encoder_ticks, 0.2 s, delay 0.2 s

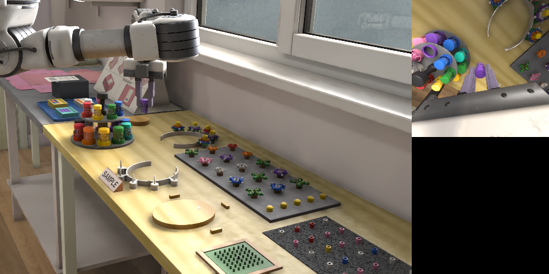R joints 32 97 -87 124 98 -89 30, 583 202 128, 0 -1 -100, 89 -46 0, 21. Torso joints 577. Base. Camera 255 -1178 488, 33 89 -31, 94 -33 5
2408,3154,1060,3457,3160,1034,2386,21,577,0,0,2048

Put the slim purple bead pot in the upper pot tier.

2269,3195,1103,3440,3220,1024,2514,16,577,0,0,2048
